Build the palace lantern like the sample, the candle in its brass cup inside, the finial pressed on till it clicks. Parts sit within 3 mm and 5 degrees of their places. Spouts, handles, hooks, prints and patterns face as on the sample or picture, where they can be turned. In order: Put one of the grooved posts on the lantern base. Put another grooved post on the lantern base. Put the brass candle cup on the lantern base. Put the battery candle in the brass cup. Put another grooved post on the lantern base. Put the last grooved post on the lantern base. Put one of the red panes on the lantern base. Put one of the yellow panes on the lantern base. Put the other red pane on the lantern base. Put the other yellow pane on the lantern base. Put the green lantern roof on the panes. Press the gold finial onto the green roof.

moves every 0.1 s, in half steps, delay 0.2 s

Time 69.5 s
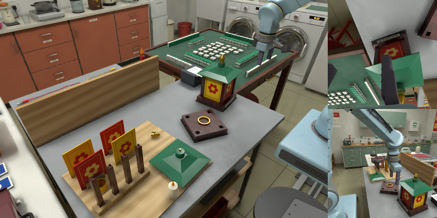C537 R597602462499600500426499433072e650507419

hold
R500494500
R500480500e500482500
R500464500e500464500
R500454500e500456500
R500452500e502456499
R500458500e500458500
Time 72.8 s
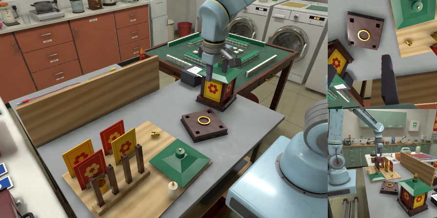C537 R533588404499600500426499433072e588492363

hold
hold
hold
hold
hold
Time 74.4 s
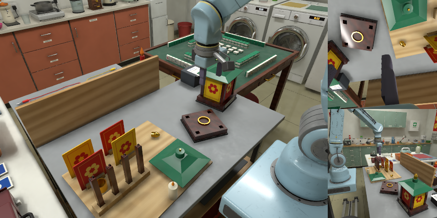C537 R529588400499600500426499433072e582492357

hold
hold
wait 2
R495492497500500500460
R485484490500500500460
R464484475498500499460
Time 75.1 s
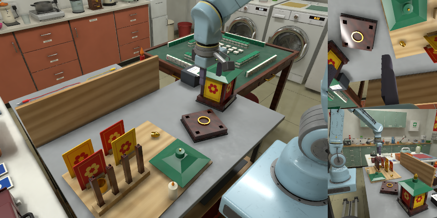C537 R529588400499600500426499433072e582492357

R446490459497498498464
R428496446496498495500
R418500439495498494500
R413502436492498494500
R411502435492498494500
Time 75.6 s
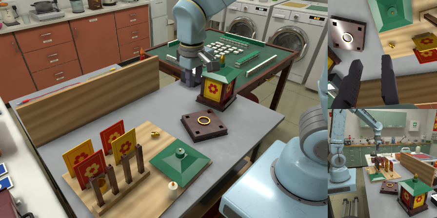C537 R515585390502600497427500432030e577493357

R411500432493498493500
R414500434493498493500
R413502436492498494500
R413502436493498495500
R411506435493498495500
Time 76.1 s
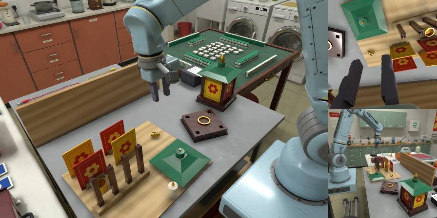C537 R494585374508599491428500431030e560498358

R413512436492498494500
R415520437493498493500
R418526439493498493500
R419538438492498494500
R423550443492498494500
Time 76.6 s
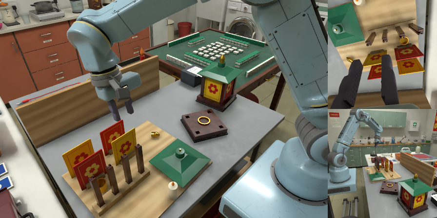C537 R468588355516598485429500429030e539509356

R431564449493498493500
R444576455495498494500
R459586468493500495500
R472588478493500495500
R482578487
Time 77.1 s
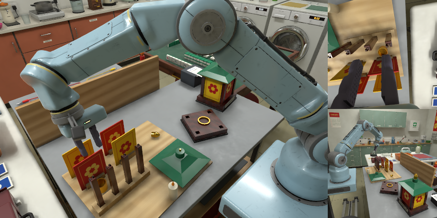C537 R450604341523595479431501428030e517528353

R490562493498498499500
R498540499
R500526500
R500512500
hold
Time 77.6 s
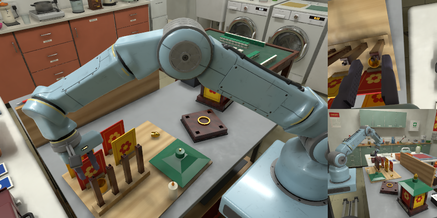C537 R447621338525594477431500427030e509541352

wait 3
R503508502
R506516502497500500500
R506528502
R506536502
R506542502
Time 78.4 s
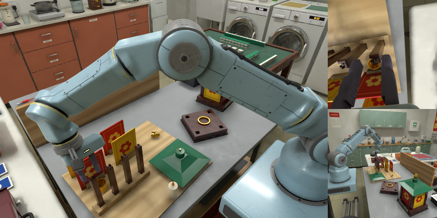C537 R447623338525594476431500427030e508541353

R503540502
R502528501
R502516501499498502470
R502508501
R500504503500500500500
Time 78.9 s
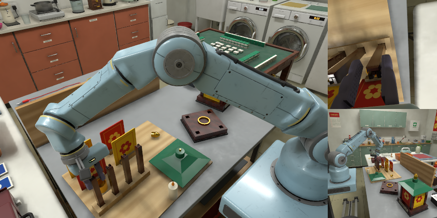C537 R448632339525594476431499427030e506545354

R502502501
hold
hold
hold
hold
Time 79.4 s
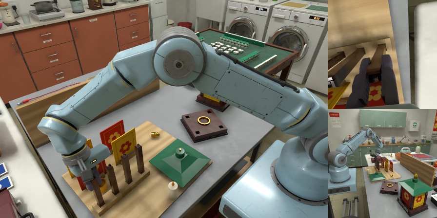C537 R449634339524594475432498427015e506545354

hold
R500490500
R500476500
R500454500
R500434500
R499414502
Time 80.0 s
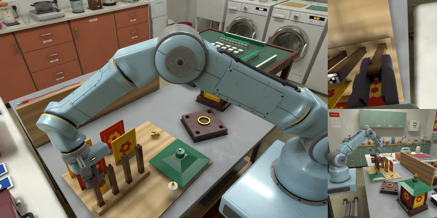C537 R449631339524594475432499427015e507544354

R499402502
R500396500
R504396505501504498500
R513396519500512500500
R525406535500522500500
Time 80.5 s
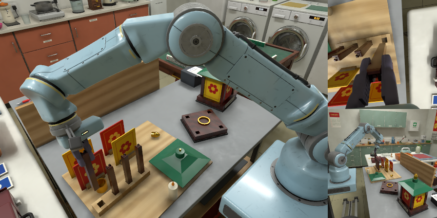C537 R449606340524594475431499427015e513534354

R535424551500530500500
R542442562500534500500
R547458568500536500500
R551466570501538498500
R551474573500538497500
